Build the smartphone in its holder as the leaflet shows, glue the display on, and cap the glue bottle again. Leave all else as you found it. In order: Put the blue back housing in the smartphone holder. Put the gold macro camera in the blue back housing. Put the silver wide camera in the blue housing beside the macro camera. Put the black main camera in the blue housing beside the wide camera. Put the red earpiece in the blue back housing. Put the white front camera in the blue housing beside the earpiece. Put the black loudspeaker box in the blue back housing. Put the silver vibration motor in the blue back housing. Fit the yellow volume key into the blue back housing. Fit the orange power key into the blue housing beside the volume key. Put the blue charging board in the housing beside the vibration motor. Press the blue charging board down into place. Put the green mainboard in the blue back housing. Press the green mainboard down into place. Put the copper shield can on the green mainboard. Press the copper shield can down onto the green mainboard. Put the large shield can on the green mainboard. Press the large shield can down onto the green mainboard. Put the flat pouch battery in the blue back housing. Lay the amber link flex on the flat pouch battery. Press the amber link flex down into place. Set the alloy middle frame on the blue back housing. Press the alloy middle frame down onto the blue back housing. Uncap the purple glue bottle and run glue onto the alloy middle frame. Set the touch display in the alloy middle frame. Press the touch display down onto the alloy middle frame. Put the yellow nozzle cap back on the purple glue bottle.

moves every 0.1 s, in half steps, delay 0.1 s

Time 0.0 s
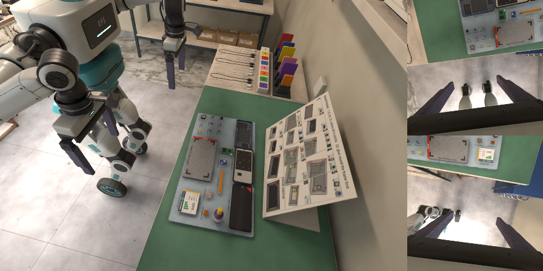C550 R436626334500600500481500402128e370591318 L480625429500600500481500402128e472568503

hold
B501500497
B502500491
B504500482
B506500472
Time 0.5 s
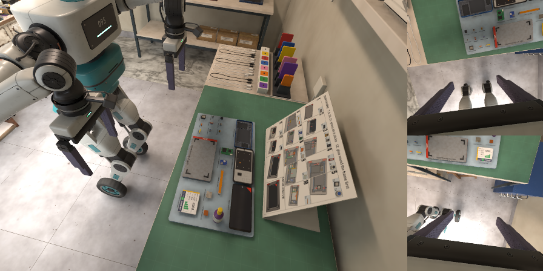C550 R433626333500600500478500402128e367591318 L480625426500600500478500402128e474568500

R498500498 L500500498 B509500462
B511499454
B512499447
B513499441
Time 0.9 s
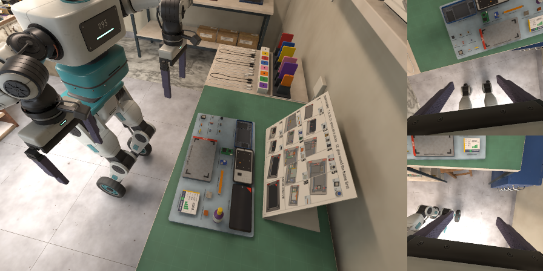C550 R420626324500600500465500406128e352590319 L479625410500600500465500406128e483568485

B515499435
R498500500 L498500498 B516499430
B517499425
B517499422
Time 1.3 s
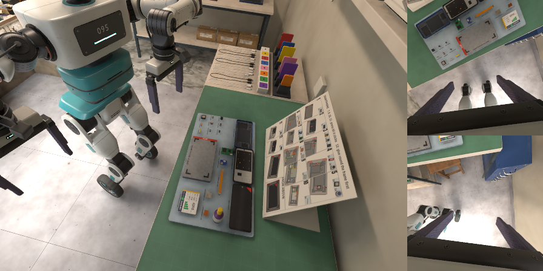C550 R397626315500600500446500416128e329590325 L473625387500600500446500416128e493568458

B518499421
B518499421
B518499421
B517498422
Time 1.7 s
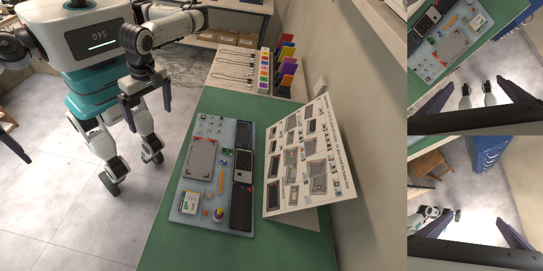C550 R370626312500600500427500431128e306590337 L461625362500600500427500431128e497568427

B517498424
L500500500 B516499428
B515500433
B514499439
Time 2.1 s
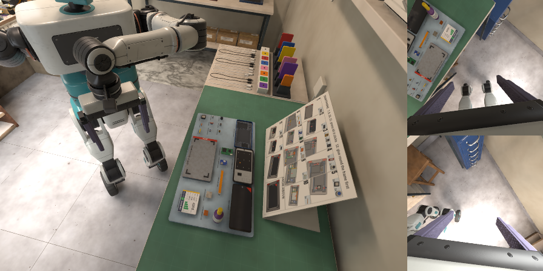C550 R344626314500600500414500449128e288590353 L444625343500600500414500449128e494568398

B513499446
L500500500 B511499453
R502500500 B508500461
B506500469
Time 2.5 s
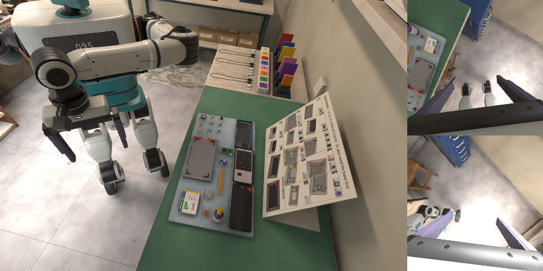C550 R328626318500600500407500463128e278590365 L431625333500600500407500463128e489568380

B505500478
L502500500 B503500488
R502500498 B501500498
B502500508
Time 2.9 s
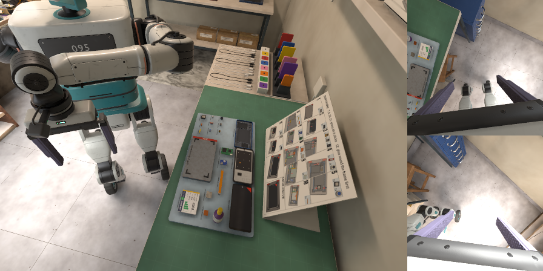C550 R324626320500600500406500467128e276591369 L427625330500600500406500467128e487568374

B505500518
B508500528
R502502498 L504502500 B510501538
B512501547
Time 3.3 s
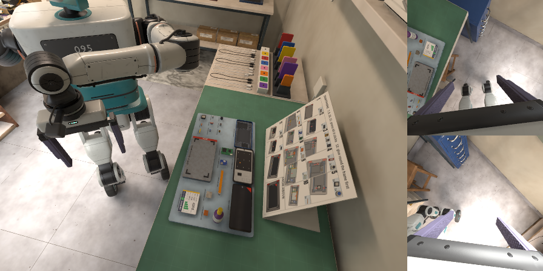C550 R335626311500600500409500459128e283591356 L437625330500600500409500459128e493569379

L502500500 B514501556
R502500500 B516501563
B518501568
L502500500 B519501572
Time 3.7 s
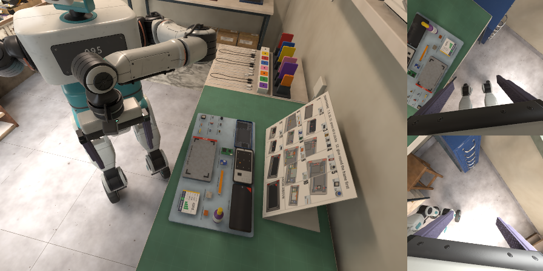C550 R358626298500600500417500445128e298591336 L456625332500600500417500445128e502569388

B520501576
B520501578
R502498498 B520501578
L500500502 B520502577
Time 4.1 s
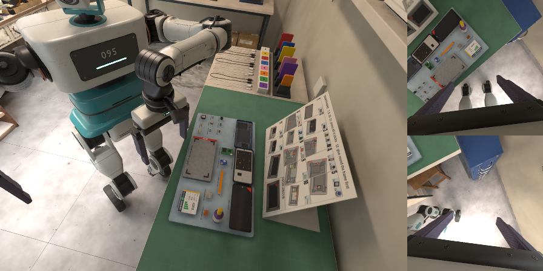C550 R400626283500600500434500425128e336592302 L486625343500600500434500425128e517569411

R500500500 B519502574
B518501570
B517501565
B515501558
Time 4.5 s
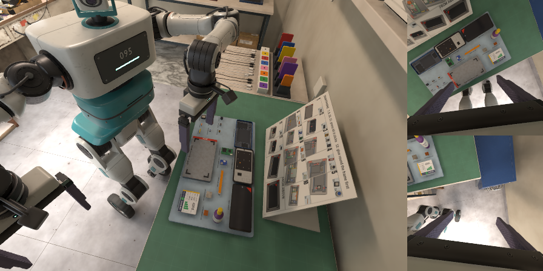C550 R437626280500600500452500412128e370592284 L508625357500600500452500412128e523569430

B513501550
B511500542
R498500500 L498498498 B508500532
R498500500 B505500522
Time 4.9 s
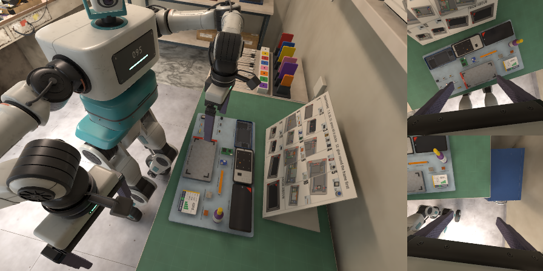C550 R460626282500600500464500407128e392592277 L520625367500600500464500407128e525569442

B503500511
R496500500 L498500498
R498500498
hold
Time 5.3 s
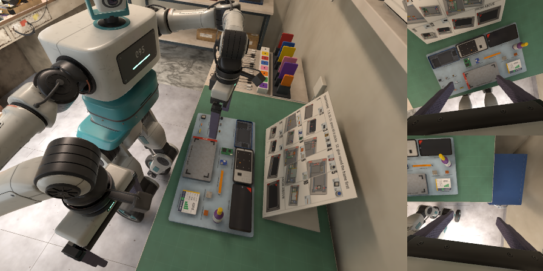C550 R462626283500600500466500406128e395591277 L521625369500600500466500406128e525569443

hold
hold
hold
L510510510500484500460
L524522520500466500460
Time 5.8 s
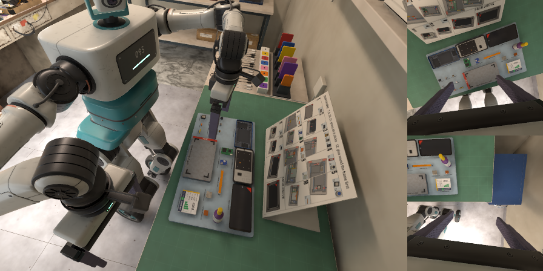C550 R462626282500600500466500406128e395591277 L521625369500600500467500406128e525569443

L542538534500444500460
L554548544500426500500
L558552550500418500461
L560554550500416500500
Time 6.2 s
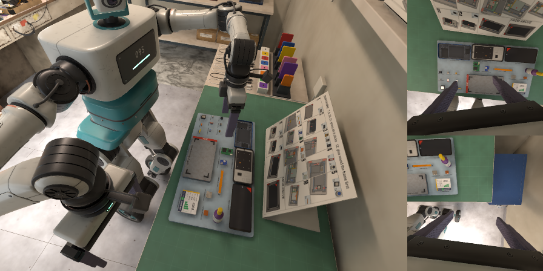C550 R462626283500600500466500406128e395591277 L532635379500600500521500402088e528573454

L560554550500416500500
L560554550500416500500
L560554552500416500500
L558554550500416500500
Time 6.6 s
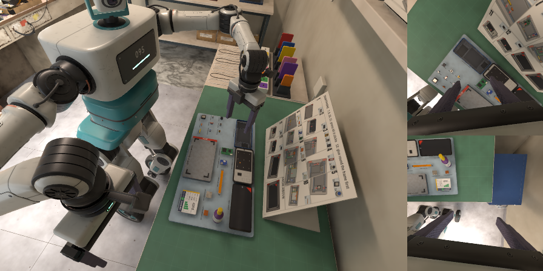C550 R462626282500600500466500406128e395591277 L545647390499600500576500435088e530579464

L556558546500420498500
L550562542500430498500
L534564528500454500500e500520516
L516560512500478500500e502524502
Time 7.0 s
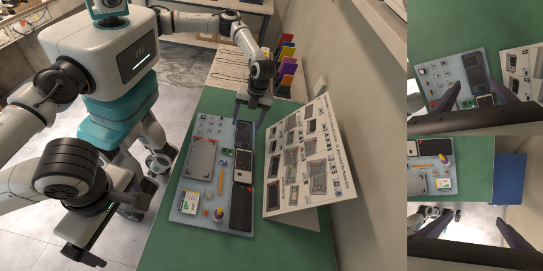C550 R462626283500600500466500406128e395591277 L555661399499600500598501480088e530585469

L506546504500492498500e502520498
L500532502
L498516500
L500504500500500500500
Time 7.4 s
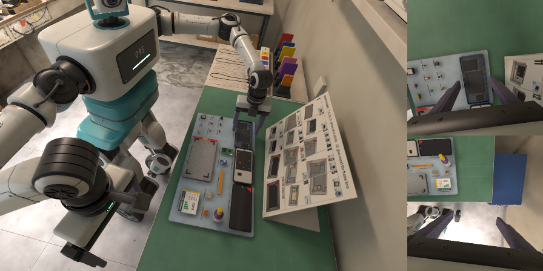C550 R462626283500600500466500406128e395591277 L556669400500600500599500484088e530588469

hold
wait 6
L500506498
L500514498
L500518498
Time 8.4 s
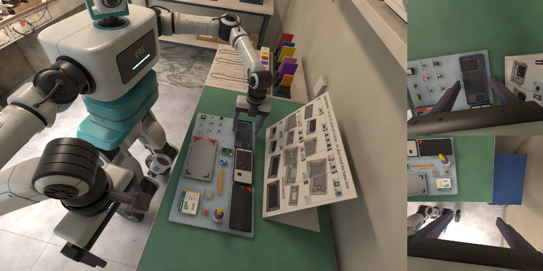C550 R462626283500600500466500406128e395591277 L556669399500600500599500484088e530589469

L500516500
L500514500
L500510500
L500506500
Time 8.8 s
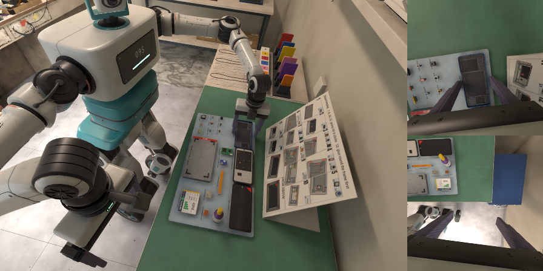C550 R462626283500600500466500406128e395591277 L556673399500600500599500484088e530590468

hold
hold
L500500500500500500486
hold
hold
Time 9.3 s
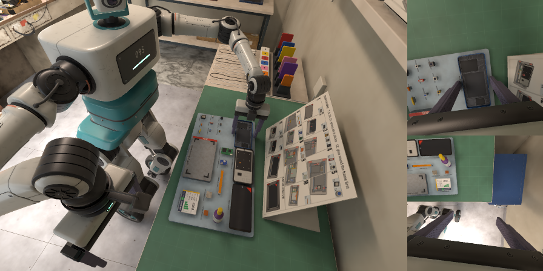C550 R462626283500600500466500406128e395591277 L556673399500600500599500484088e530590468

hold
hold
L500498500500500500495
hold
hold
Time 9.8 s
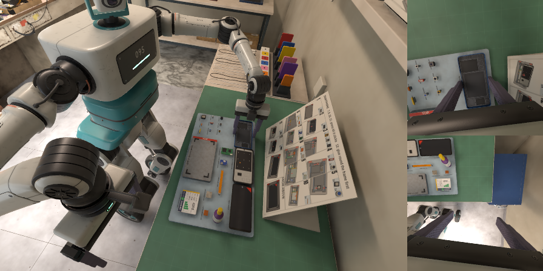C550 R462626283500600500466500406128e395591277 L556673399500600500599500484076e530590468

hold
L500494500
L498484498
L492468494
L480460488
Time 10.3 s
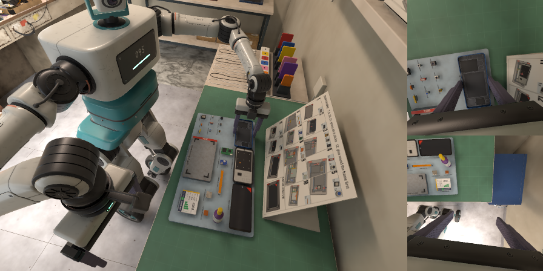C550 R462626283500600500466500406128e395591277 L555669399500600500599500484076e530589469

L452468466
L424484445
L408494435
L404498433
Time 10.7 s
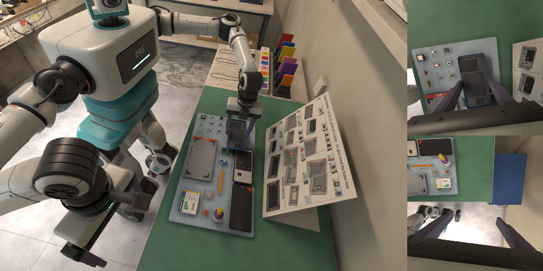C550 R462626282500600500466500406128e395591277 L541665388500600500599500484076e530586462

L404500431
L404500431
L406500435
L412500439
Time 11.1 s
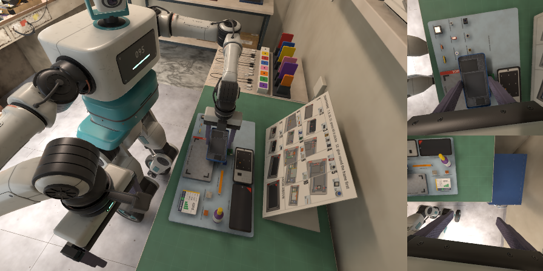C550 R462626282500600500466500406128e395591277 L520665373500600501599500484076e528587447

L430506450
L450512464
L472516482
L490516494
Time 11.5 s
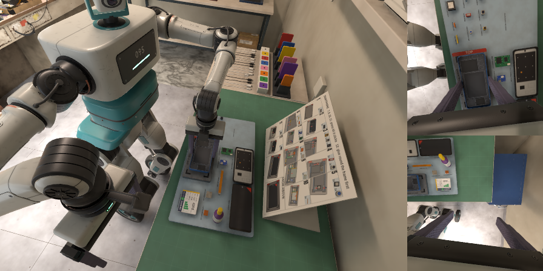C550 R462626282500600500466500406128e395591277 L508667365500600501599500484076e525588437

L498510498
hold
hold
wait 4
L500504500
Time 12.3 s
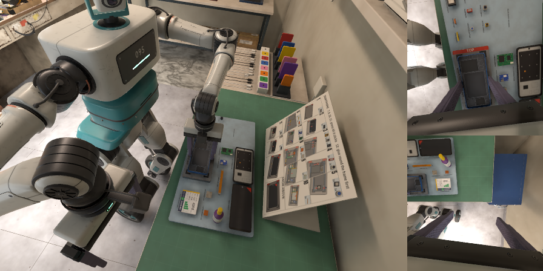C550 R462626283500600500466500406128e395591277 L508668365500600500599500484076e525589437

L500508500
L500508500
L500506500
hold
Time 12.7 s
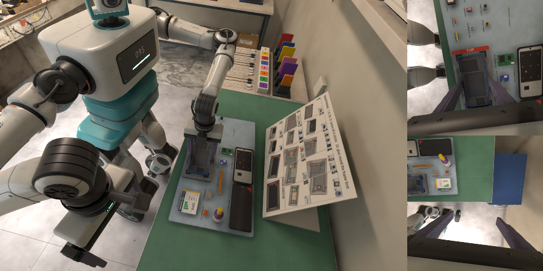C550 R462626282500600500466500406128e395591277 L508670365500600500599500484076e525590437

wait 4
L500500500500500500514
L500500500500500500503
hold
hold
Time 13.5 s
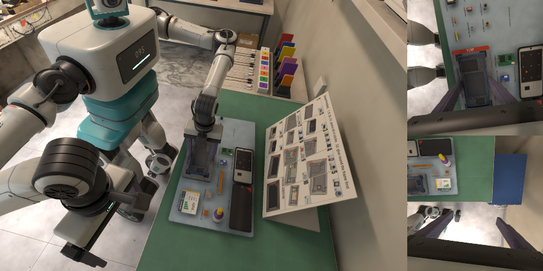C550 R462626283500600500466500406128e395591277 L508670365500600500599500484090e525590437

hold
hold
hold
L500492500
L500484502500502500500
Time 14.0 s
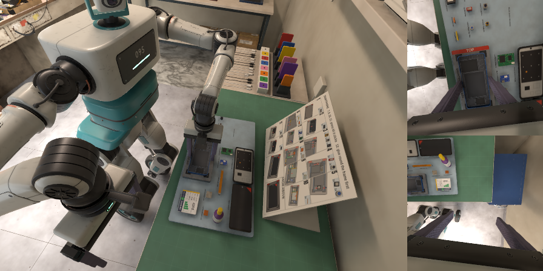C550 R462626283500600500466500406128e395591277 L508670365500600500599500484079e525590437

L506476510500514500500
L514472524500530500460
L526482542500552500460
L534494558500572500460
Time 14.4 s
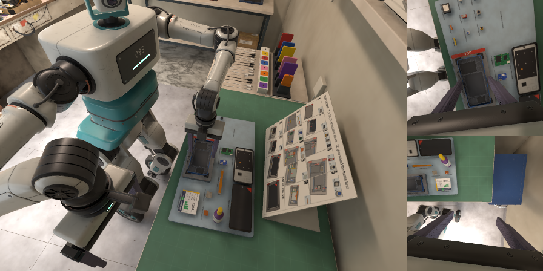C550 R462626282500600500466500406128e395591277 L510665368500600500595500468079e527587443

L538500566500582500500
L538500566502584500460
L538500566502584500471e510488564
L538500566502582500500
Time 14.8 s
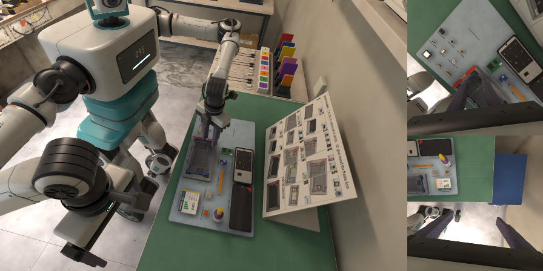C550 R462626283500600500466500406128e395591277 L518664383500600499558499419039e530585458

L536500566502582500500
L534500562502580500500
L530504552502566500500
L522510538502548500500
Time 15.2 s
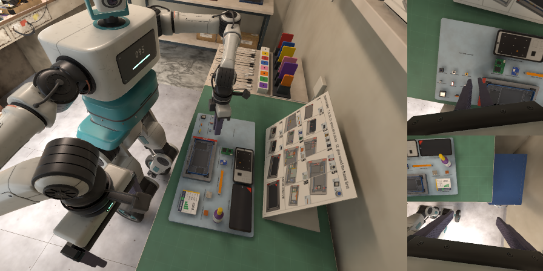C550 R462626283500600500466500406128e395591277 L526664397500600499502499400018e530585472

L512516522502528500500
L504518508
L500512502500502500500
L500504500
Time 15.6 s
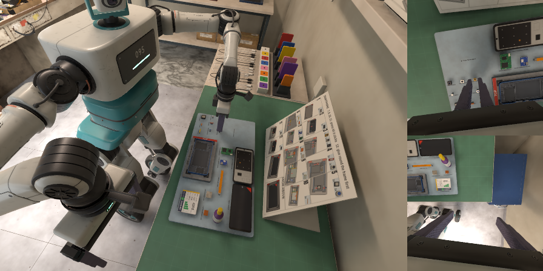C550 R462626282500600500466500406128e395591277 L528668401500600500484500401018e530587475

hold
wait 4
L500508500
L500518500
L500518500
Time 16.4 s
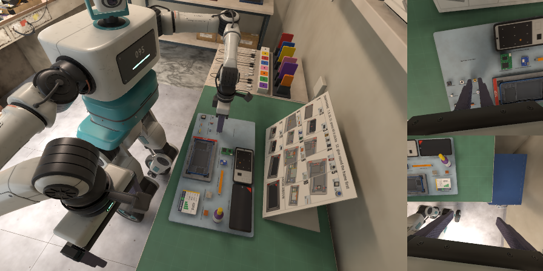C550 R462626283500600500466500406128e395591277 L528669401500600500484500401018e530587475

L500512500
hold
hold
L500500500500500500489
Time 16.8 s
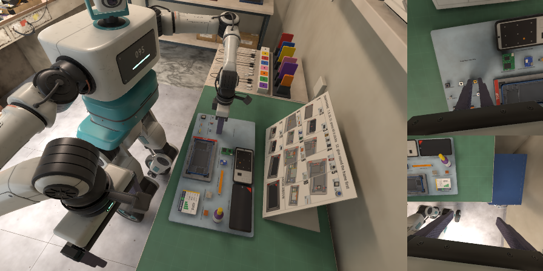C550 R462626283500600500466500406128e395591277 L528671401500600500484500401018e530588475

hold
hold
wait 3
L500492500
L498484498
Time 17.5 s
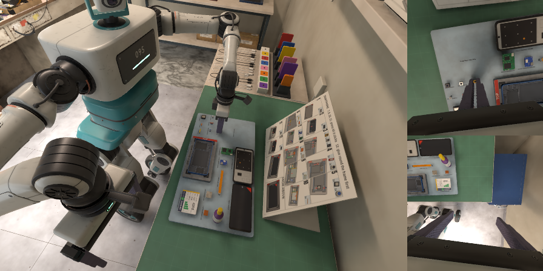C550 R462626283500600500466500406128e395591277 L528671401500600500484500401007e530588475

L494476488
L488472474
L476478446
L463486418
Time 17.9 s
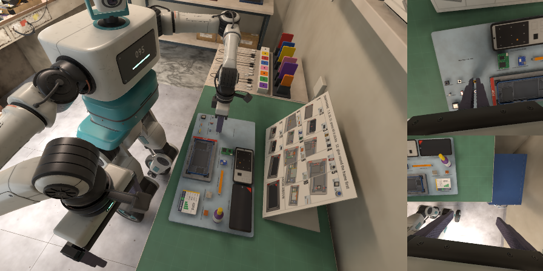C550 R462626283500600500466500406128e395591277 L526666397500600500484500401007e530586469

L457492412
L461494420
L470500438
L480508458
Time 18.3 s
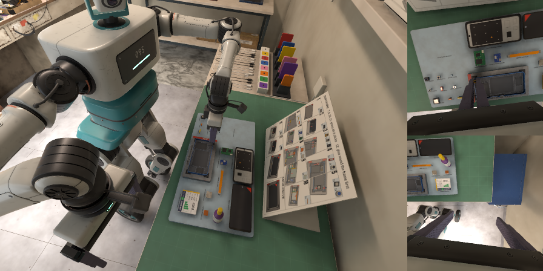C550 R462626282500600500466500406128e395591277 L518664379500600501484501401007e529586450

L490514478
L496516492
hold
hold
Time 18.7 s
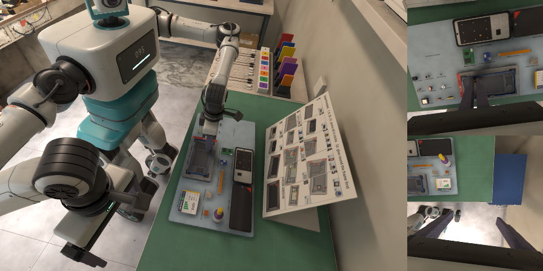C550 R462626283500600500466500406128e395591277 L516667374500600500484500401007e528588447

hold
hold
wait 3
L502506500
L502510500
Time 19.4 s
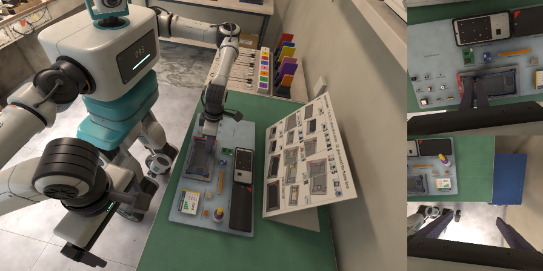C550 R462626283500600500466500406128e395591277 L516667374500600500484500401007e528588448

L500510500
L498506500
L498504500
Le500496500
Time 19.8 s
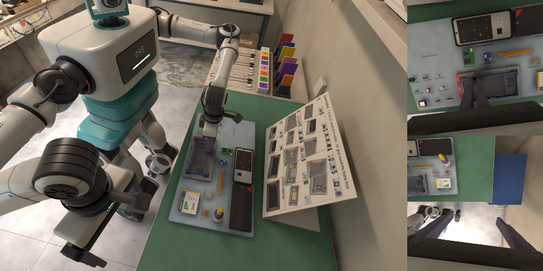C550 R462626282500600500466500406128e395591277 L516669374500600500484500401007e528589447

hold
hold
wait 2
L500500498
L500498498
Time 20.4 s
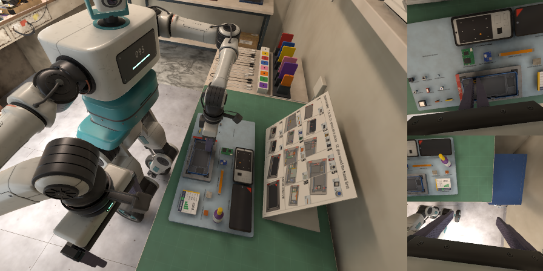C550 R462626283500600500466500406128e395591277 L516669374500600500484500401007e528589447

L500498500
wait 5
L500500500500500500503
hold
hold
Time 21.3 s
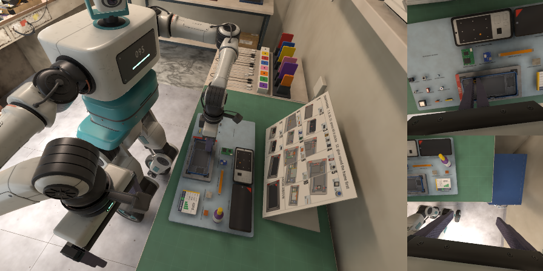C550 R462626283500600500466500406128e395591277 L516669374500600500484500401007e528588447

hold
hold
hold
L500492500
L502484504
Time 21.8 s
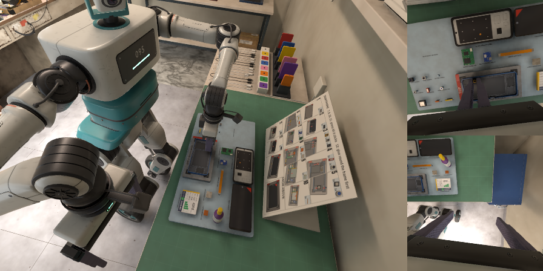C550 R462626283500600500466500406128e395591277 L516669374500600500484500401010e528588447

L508476518
L516474540500500500510
L529484574
L539496602
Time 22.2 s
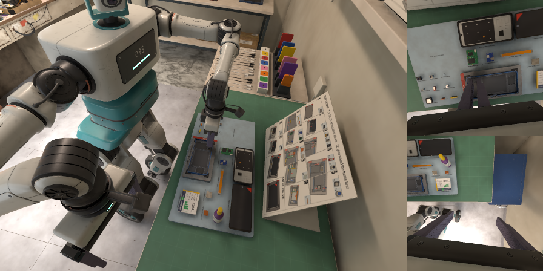C550 R462626282500600500466500406128e395591277 L518664381501600500484500401010e530585457

L543502614
L543504610
L535508590e489496586
L524512564
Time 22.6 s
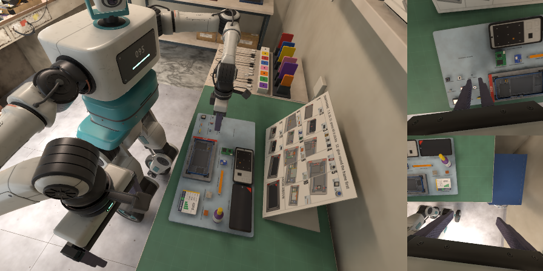C550 R462626283500600500466500406128e395591277 L527664405500600499484499401020e529585481

L514516536
L506520514
hold
L500504500
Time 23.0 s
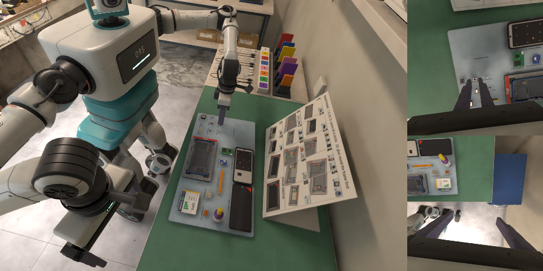C550 R462626283500600500466500406128e395591277 L530668411500600500484500401020e528586485

hold
hold
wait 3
L500510500
L498518500
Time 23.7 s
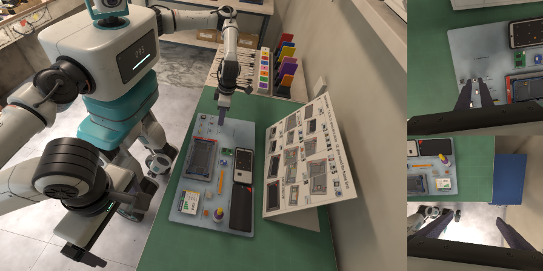C550 R462626283500600500466500406128e395591277 L530669411500600500484500401020e528587485

L498518500
L500510500
L502506500
hold
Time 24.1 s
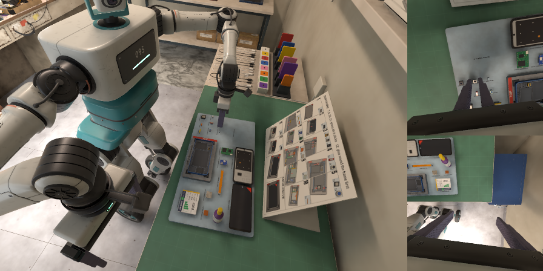C550 R462626283500600500466500406128e395591277 L529671411500600500484500401020e528588485

hold
L498500500500500500488
hold
L500500500
hold
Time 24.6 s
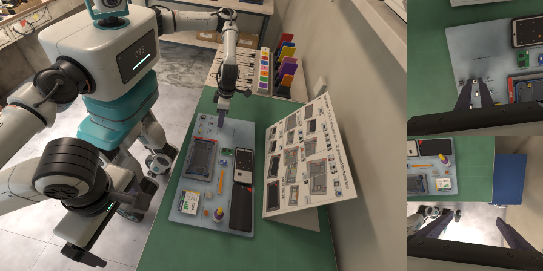C550 R462626283500600500466500406128e395591277 L529671411500600500484500401020e528588485

hold
hold
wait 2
L500492500
L500484498
